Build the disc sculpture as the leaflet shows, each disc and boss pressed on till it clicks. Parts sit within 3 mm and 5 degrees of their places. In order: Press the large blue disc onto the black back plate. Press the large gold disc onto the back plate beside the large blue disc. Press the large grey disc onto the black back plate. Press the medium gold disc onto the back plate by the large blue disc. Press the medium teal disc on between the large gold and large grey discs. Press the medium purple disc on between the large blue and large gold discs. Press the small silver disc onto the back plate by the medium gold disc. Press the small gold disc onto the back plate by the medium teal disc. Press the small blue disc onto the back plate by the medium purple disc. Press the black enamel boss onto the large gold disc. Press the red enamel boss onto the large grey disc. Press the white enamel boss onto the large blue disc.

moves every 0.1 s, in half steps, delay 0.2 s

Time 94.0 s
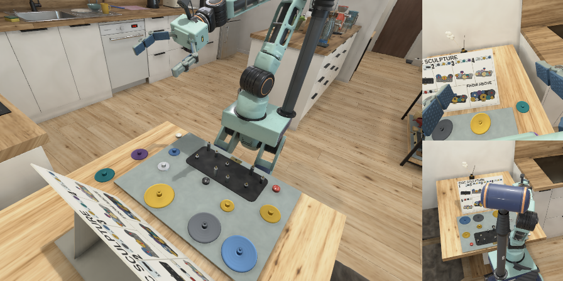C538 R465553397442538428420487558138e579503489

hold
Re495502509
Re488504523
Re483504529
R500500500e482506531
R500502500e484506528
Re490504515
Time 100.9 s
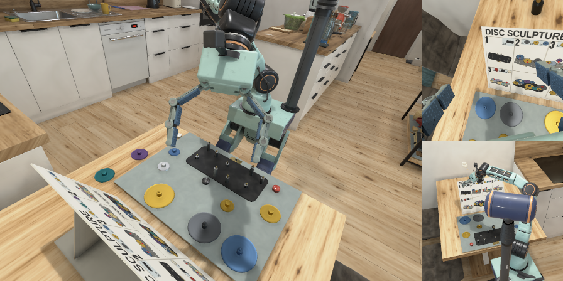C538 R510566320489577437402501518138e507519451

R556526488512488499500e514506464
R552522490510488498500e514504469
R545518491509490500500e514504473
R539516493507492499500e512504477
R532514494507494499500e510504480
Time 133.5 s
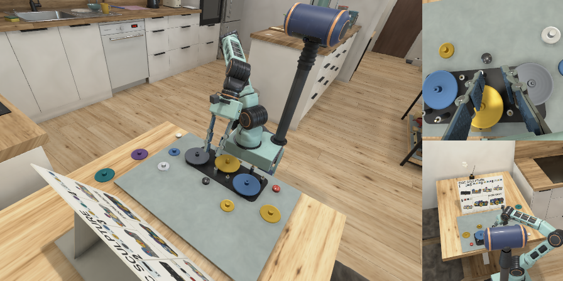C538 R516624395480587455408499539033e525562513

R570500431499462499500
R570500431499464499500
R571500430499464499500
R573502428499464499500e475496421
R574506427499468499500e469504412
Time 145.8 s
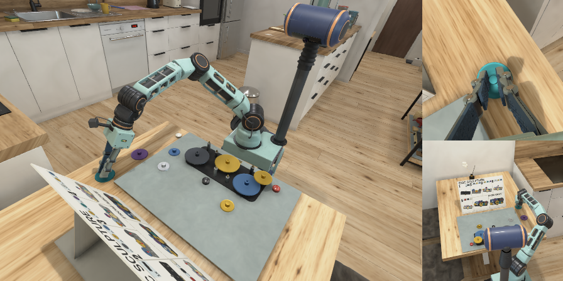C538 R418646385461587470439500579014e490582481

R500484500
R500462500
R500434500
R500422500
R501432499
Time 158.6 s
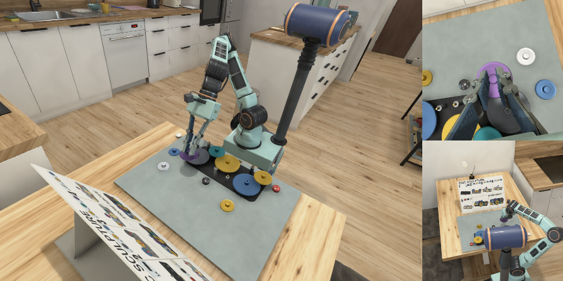C538 R499625394476586456412499547014e520565513

R592502462500478497500
R588504467500484497500
R579508469499488499500
R560512478500492500500e506488475
R537512486
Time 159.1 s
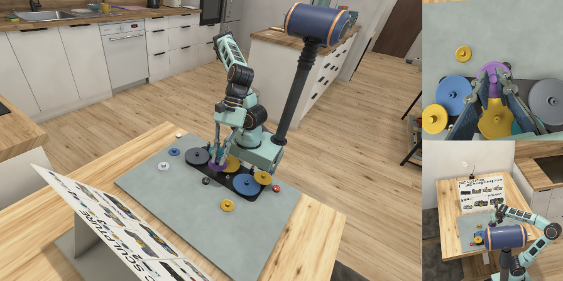C538 R521626385483586453406500533014e521561506

R516508493
R506502497
hold
hold
R501512501
R503524500
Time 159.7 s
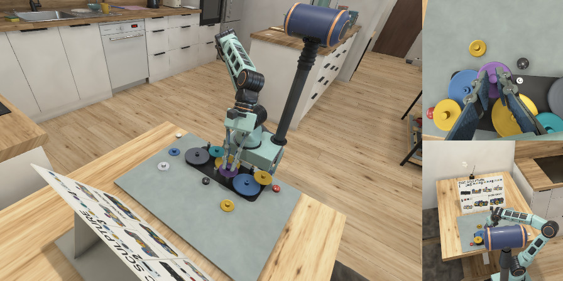C538 R526628383484587453405500531014e522560503

R503528500
R501526501
R501524501
R500520500
R500518500
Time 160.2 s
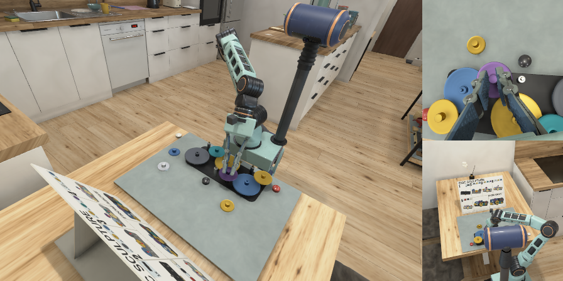C538 R527634383484587453405500531014e523559502

R500514500
R500512500
hold
hold
R500504500
R500500500
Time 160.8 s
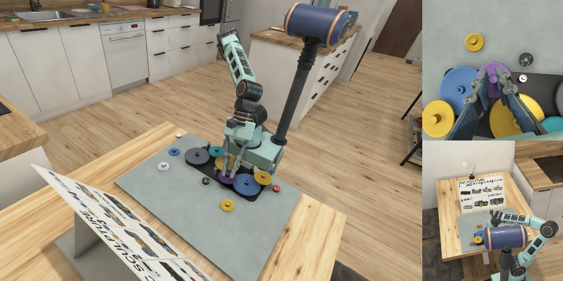C538 R527636383484586452405500531014e523558502

R500498500
hold
hold
R500498500500500500514
R500498500500500500513
hold
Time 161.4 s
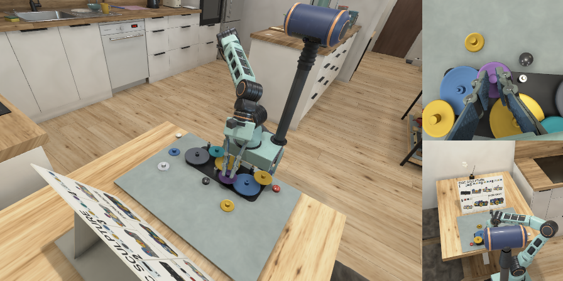C538 R527636383484587453405500531014e523558502

hold
hold
hold
R500484500
R493468501
R469456508500504500500e484514515
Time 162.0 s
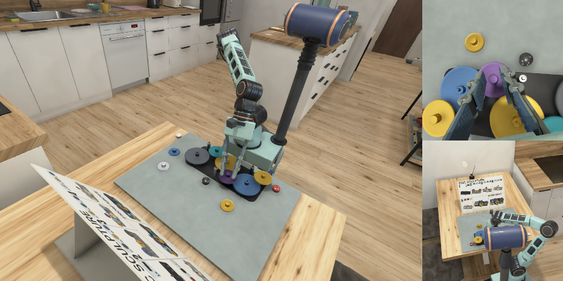C538 R527636384484587453405500531027e523559502

R442454512500510500506e483516520
R419466518501514499500
R407482522501516499500
R402492523500518500500
R402498523500522500500
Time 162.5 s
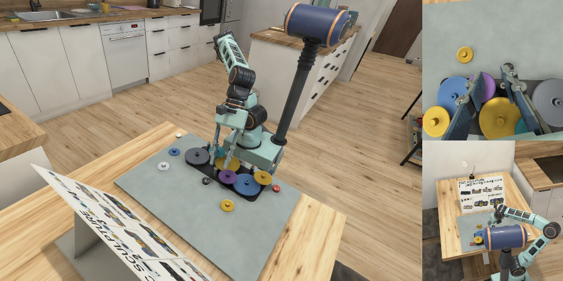C538 R510625387481587454408501540033e520562507

R402500523501522501500
R401502522501522501500e499500499
R399506523501522501500e493502496
R402512523501520501500
R411522521501516501500
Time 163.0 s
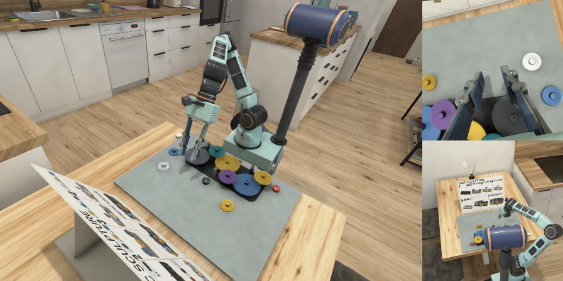C538 R485625393474587459417501556033e519563508

R421530519500512503500
R448534512499508501500
R475532505
R493520501
hold
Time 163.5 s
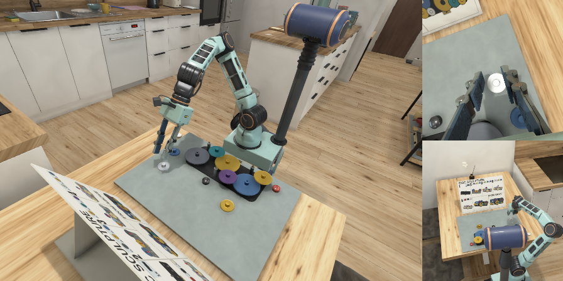C538 R466632397469588463424501565033e515565506

hold
hold
R508508500500504500500
R514520500500506500500
R513532501501508501500
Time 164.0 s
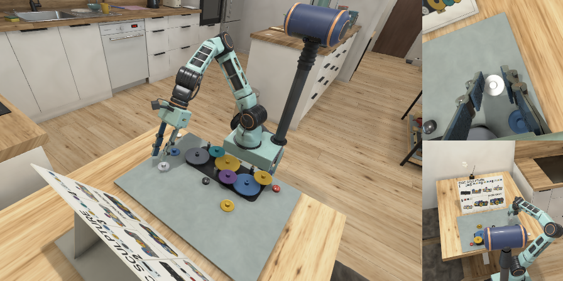C538 R465634397469587463424501565033e516564506

R508540503500510500500
R507536501500508500500
R503526500
R501512499
hold
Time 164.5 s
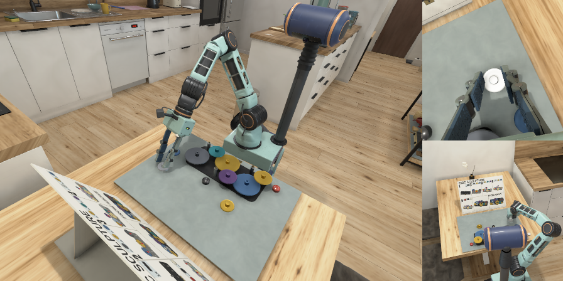C538 R468642398466587465429500571033e519561503

R500500500500498500466
hold
hold
hold
hold
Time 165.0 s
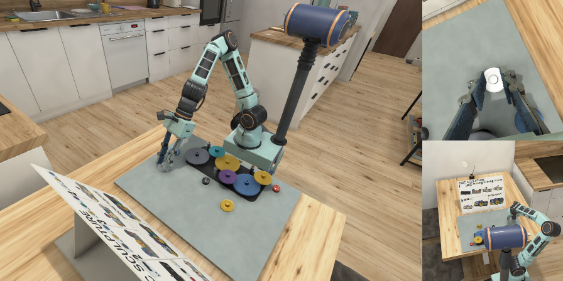C538 R468643398466587465429500570016e519561503

hold
hold
hold
R500486500
R500468500
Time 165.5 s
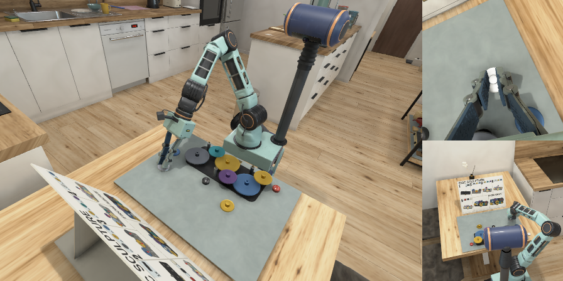C538 R468643397466587465429500570014e519561503

R500448500
R500436500
R500442500
R499460499
R499480499
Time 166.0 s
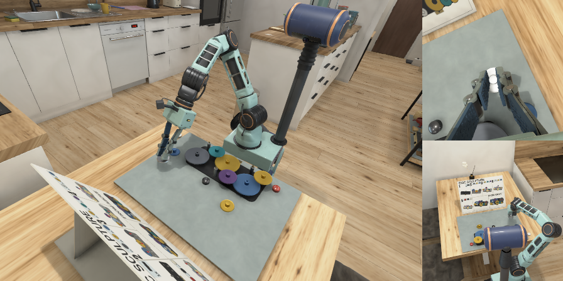C538 R468630398466587465429500570014e520561505

R500494500
hold
hold
R508492500
R524484499
R554486498500494500500
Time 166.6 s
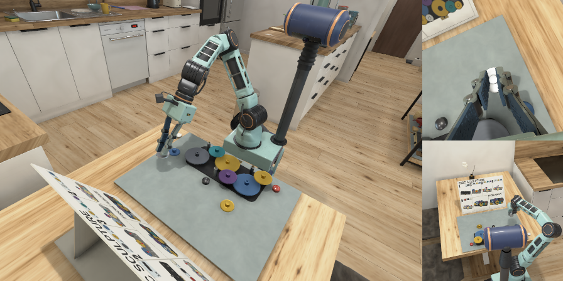C538 R469627398466587465429500570014e521561505

R582492495501486499500e508504523
R596496495500480500500e501512530
R600498494500472500500
R602500495500468497500
R602500495501466496500
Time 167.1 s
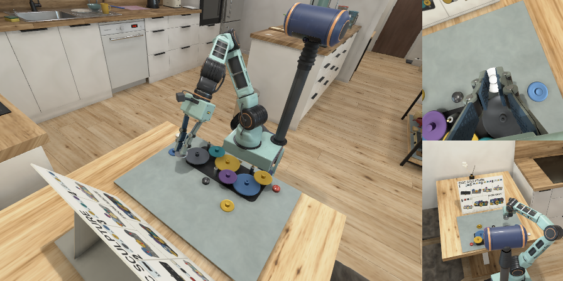C538 R490624397470587460419499559014e523562512

R600500494500464497500
R598500494500462497500e467524510
R598500494501462499500e466522503
R600500494501464499500e469518494
R603502494499466499500
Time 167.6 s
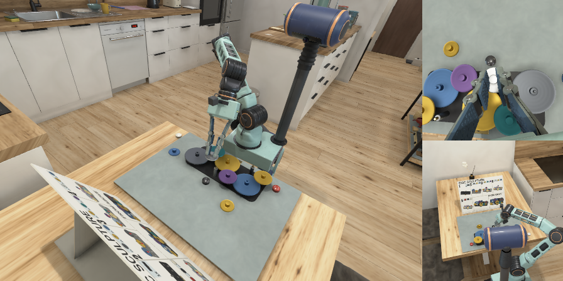C538 R517624396485587453404499529014e517568516

R602504495500468497500
R599504495500472497500
R592508494501478499500
R569510496
R542514497499496499500
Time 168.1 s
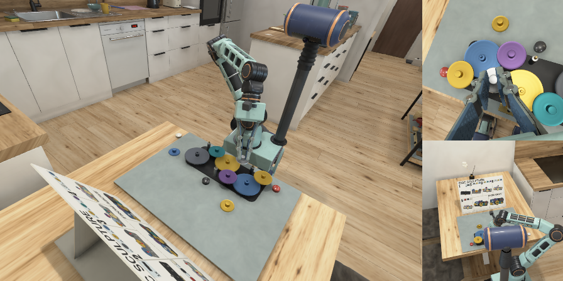C538 R544626394498587452400499503014e514567511

R520508500
R506502500
hold
hold
R500508500e493502496
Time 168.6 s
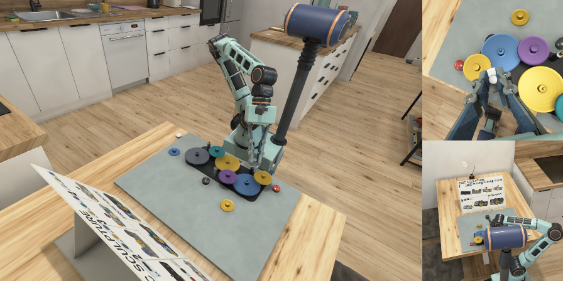C538 R550628394499587451400500501014e515566509

R500518500
R497522500
R497520500
R500520500
R499520499
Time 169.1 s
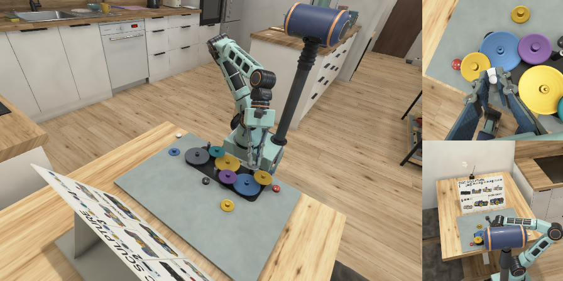C538 R550632394500587451400500501014e515566509

hold
R497512500
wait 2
R497506500
R497500500
R497498500
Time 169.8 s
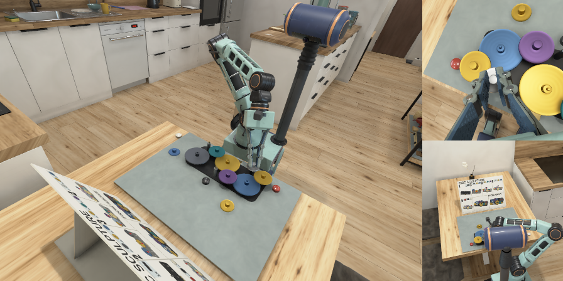C538 R550633394500587450400500501014e515566509

hold
hold
R497498500501500501514
R497498500501500501512
hold
hold
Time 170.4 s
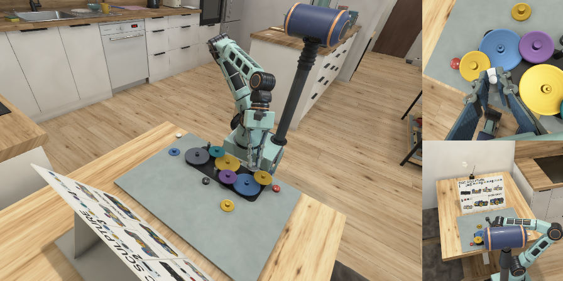C538 R550633394499587451400500501023e515566509

hold
hold
R500484497
R494466491
R476462467500504500500
R458466440501508499507
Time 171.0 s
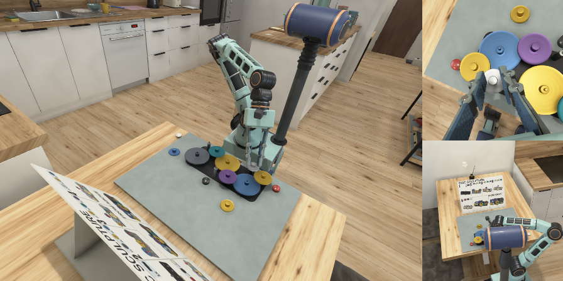C538 R549629393499587451400500501027e515566508

R447478420503512500500e519466436
R443490416501514501500
R440500413501516501500
R438508415500516500500e533470422
R444522420500514500500e508488422
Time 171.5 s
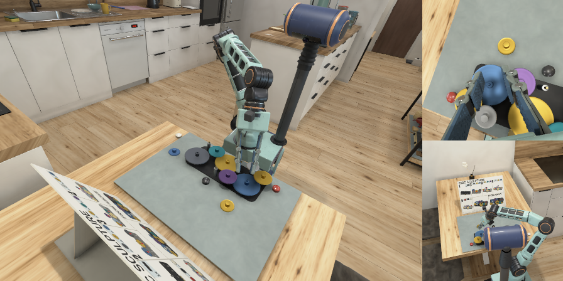C538 R536624373495589454401500512034e522557491

R452536432499512501500e496496428
R471542453499508501500
R486538480
R496524496
hold
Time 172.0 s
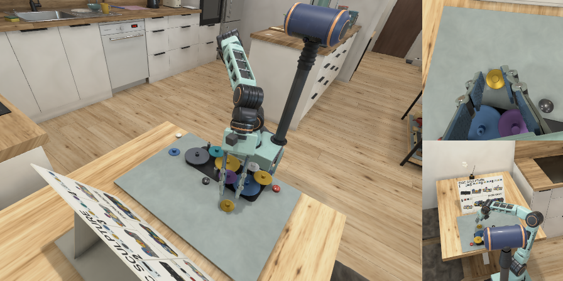C538 R525632358491589456402500521034e522555475

hold
R500500500
R500502500
R503512500
R503524500
R503534500
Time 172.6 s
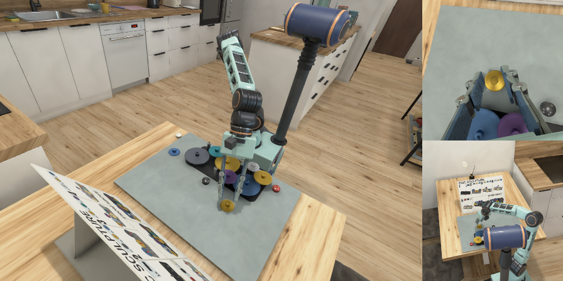C538 R525634358491589455402500521034e523555475

R503538500
R503534500
R500522500
R500512500
hold
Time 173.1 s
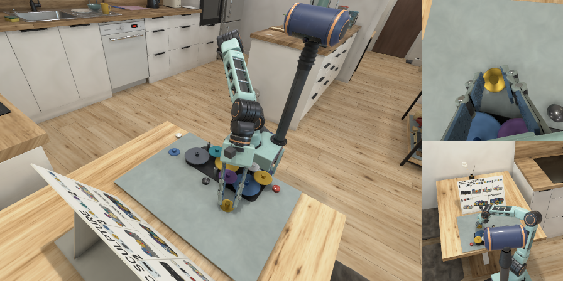C538 R526642358491589455402500521034e523555473

hold
R500498500500500500466
hold
hold
hold
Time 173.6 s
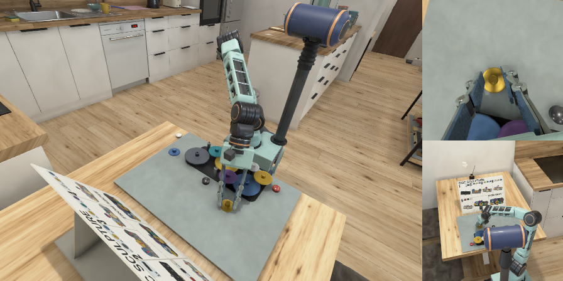C538 R526643358491589455402500521026e523555473

hold
hold
hold
hold
R500484500
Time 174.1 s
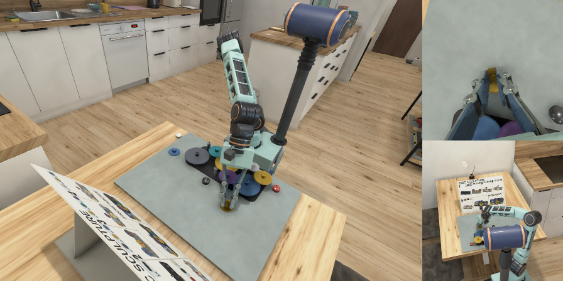C538 R526643358491589455402500521014e523555473

R500464500
R499442501
R499428501
R501434501
R501456499
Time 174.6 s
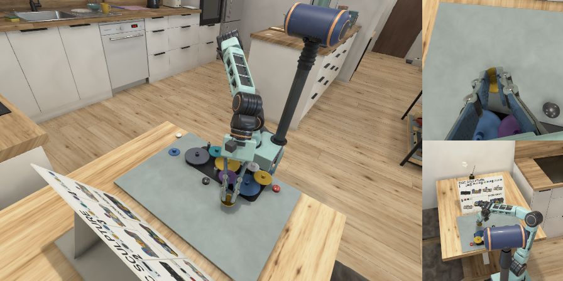C538 R526631358491589455402500521014e522555476

R500478500
R500494500
hold
hold
hold
R497500514
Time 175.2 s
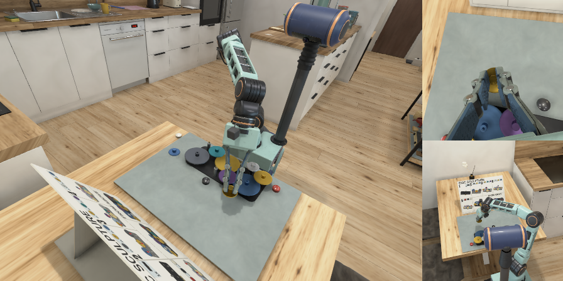C538 R526625358491589455402500521014e523555476

R493500532
R485500556500504500500
R481500575500508500500
R480500585501514499500
R477502590503518500500
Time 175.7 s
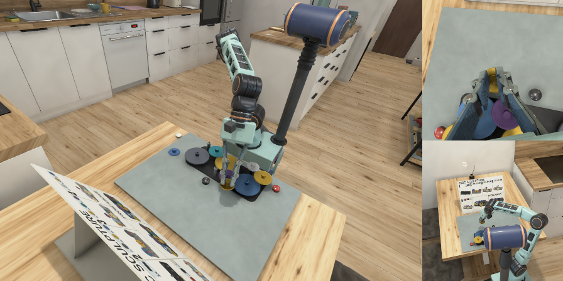C538 R523625369489588455403500524014e521556488

R478502592503522500500
R478500595501526499500
R478500595503526497500e507528578
R477502596504526499500e509532575
R477502593503524500500e515534575
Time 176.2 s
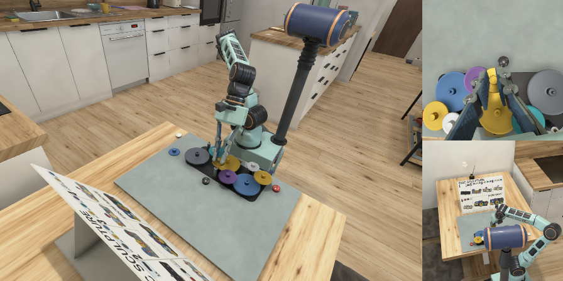C538 R517625395480588458410501544014e523562512

R478502592503522500500e518538572
R478502589503520500500e518540569
R481500580501516499500
R485500562
R490502541
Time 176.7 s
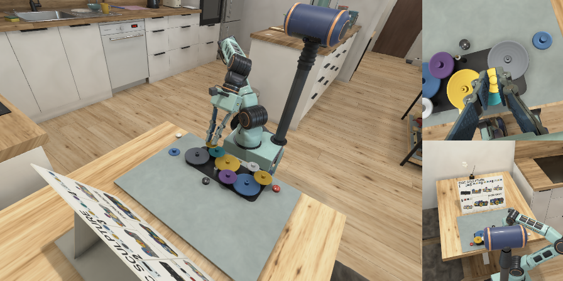C538 R510625419472588462420501560014e528574533

R494502520
hold
hold
hold
hold
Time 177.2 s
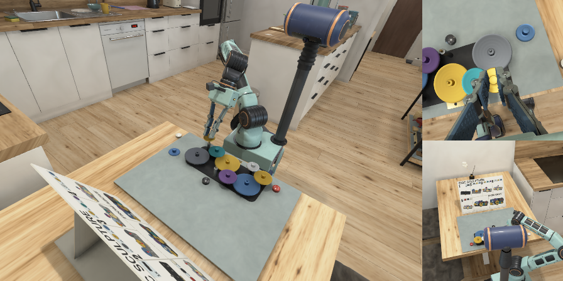C538 R509626425472589464421500561014e528578537

R500514500
R501528501
R501530501
R500526500
R501522499e496502499
R500520500e496504499
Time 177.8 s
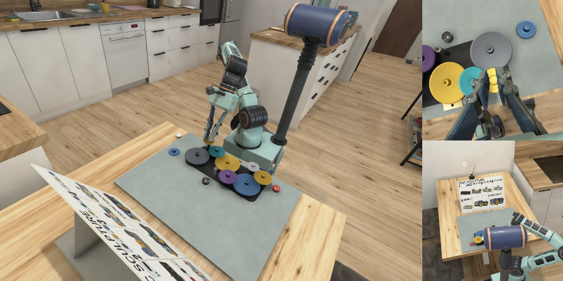C538 R509631425472589463421500561014e529578538

R499516499e497502497
R499516499e499500496
Re499498496
hold
R499514499
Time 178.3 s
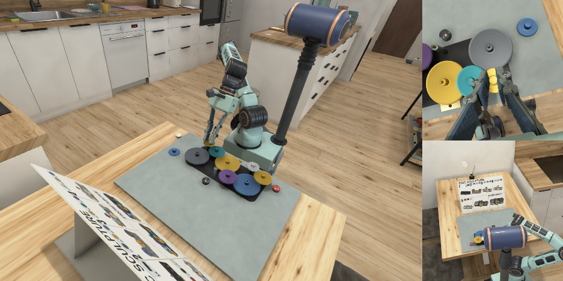C538 R509632425472589463421500561014e528579538

R499508499
R499500499
R499498499
hold
R499498499500502500500
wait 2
